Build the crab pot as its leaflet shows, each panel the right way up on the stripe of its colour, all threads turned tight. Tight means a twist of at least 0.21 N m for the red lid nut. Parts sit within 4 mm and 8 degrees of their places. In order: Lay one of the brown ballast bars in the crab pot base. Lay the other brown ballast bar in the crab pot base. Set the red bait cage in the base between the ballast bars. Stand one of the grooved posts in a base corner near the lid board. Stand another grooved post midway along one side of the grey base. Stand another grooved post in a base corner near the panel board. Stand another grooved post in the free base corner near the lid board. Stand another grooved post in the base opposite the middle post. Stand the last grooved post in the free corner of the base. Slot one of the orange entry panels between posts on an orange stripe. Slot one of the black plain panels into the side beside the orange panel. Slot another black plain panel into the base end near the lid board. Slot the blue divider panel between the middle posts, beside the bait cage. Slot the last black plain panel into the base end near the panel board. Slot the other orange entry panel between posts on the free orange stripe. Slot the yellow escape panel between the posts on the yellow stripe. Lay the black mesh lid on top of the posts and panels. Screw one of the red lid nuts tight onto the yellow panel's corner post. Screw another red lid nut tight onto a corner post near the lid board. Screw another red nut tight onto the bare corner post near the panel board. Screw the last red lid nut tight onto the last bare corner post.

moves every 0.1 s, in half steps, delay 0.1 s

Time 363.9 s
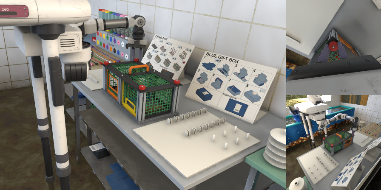C524 R497604621500600500595500468028e414559586

R500500500500624500500
R500500500500622500500
R500500500500622500500
R500498500500624500500e504498502
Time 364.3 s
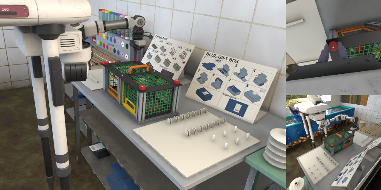C524 R497604621500600500534500406028e415562587

R500498500500624502500
R500498500500624500500
R500498500500624500500
R500498500500624500500e500484496
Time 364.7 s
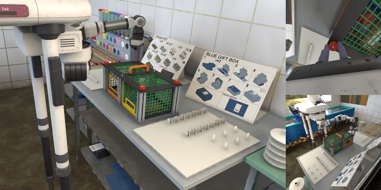C524 R497604621500600500448500415028e415564588

R500498500500624500500
R500498500500624500500
R500498500500624502500
R500498500500622502500e504492500
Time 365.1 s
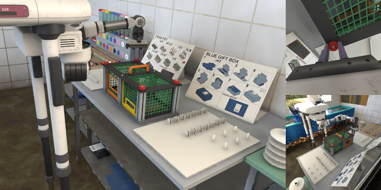C524 R497604621500600500401500487028e415564588

R500498500500622500500e500482496
R500498500498624500500
R500498500500616502510
R500498500500574500507
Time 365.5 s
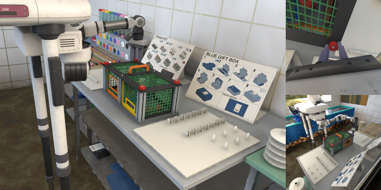C524 R497604621500600500428500569028e415563587

R500498500500528500500
hold
hold
R500500500500500500500
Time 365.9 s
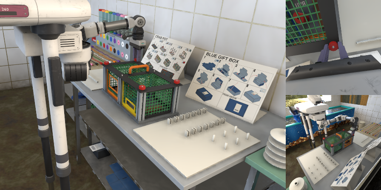C524 R497604621500600500444500583035e415563588

R500500500500494500500
R500500500500454500500
R500500500500412500500
R500500500500390500500
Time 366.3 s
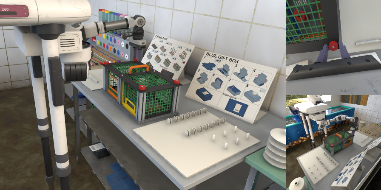C524 R497604621500600500428500569035e415562587

R500500500500386500500
R500500500500384500500
R500500500500384500500
R500500500502386500500
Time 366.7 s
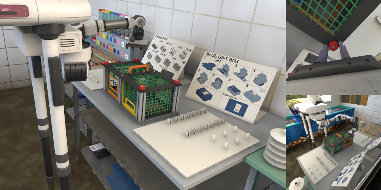C524 R497604621500600500400500494035e415558586

R500500500502386500500
R500500500500386500500
R500500500500386498500
R500500500500386500500
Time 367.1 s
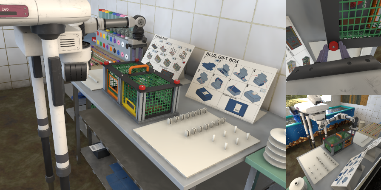C524 R497604621500600500446500416035e415554585

R500500500500386500500
R500500500500386500500e499486494
R500500500502384500500e498496498
R498500500502384500500
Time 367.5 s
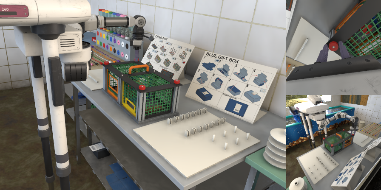C524 R497604621500600500515500401035e415551584

R500500500500386500500e500504502
R500498500500386500500
R500500500500386500500e502494498
R500500500502386500500e498504500
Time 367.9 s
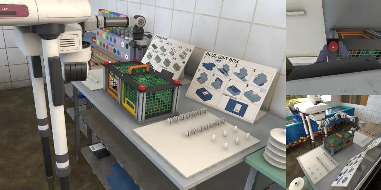C524 R497604621499600500589500454035e415550584

R500500500502386500500
R500500500500384500500e498498498
R500498500500392500486e498510504
R500500500500432500500
